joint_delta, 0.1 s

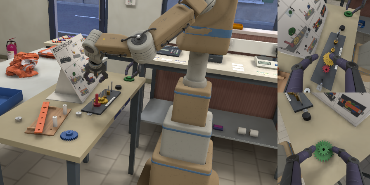R joints 31 40 -63 83 -32 -11 132, 416 -176 34, 35 54 -77, 84 -55 0, 44, tips 0 -30 146, 0 30 147. L joints 39 40 -37 73 -68 -6 120, 464 242 130, 26 -58 -77, -92 -40 0, 29, tips 0 23 146, 0 -22 147. Torso joints 613. Base. Camera -39 1356 594, 23 -89 -39, -96 -27 7

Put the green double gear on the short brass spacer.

R495488496474512510483499t500500500i500500501 L500500500500500500500499t500500500i500500500 B500500500
